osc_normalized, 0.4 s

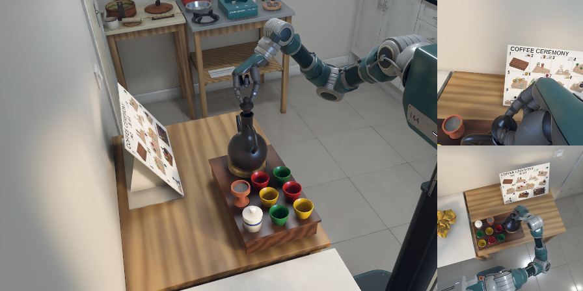R 442 -345 1200, 15 48 -86, 95 -30 0, 7, tips 16 31 124, 15 61 125, 6 45 62, -10 43 56, -22 42 51. Base. Camera 775 615 1836, -19 -76 -63, -96 28 -6

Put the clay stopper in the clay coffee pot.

[-0.003, -0.001, -0.043, 0.000, 0.000, 0.000, 1.00, 0.000, 0.000, 0.000, 0.000, 0.000, 0.000, 0.000, 0.000, 0.000, 0.000, 0.000, 0.000, 0.000, 0.000, 0.000, 0.000, 0.000, 0.000]
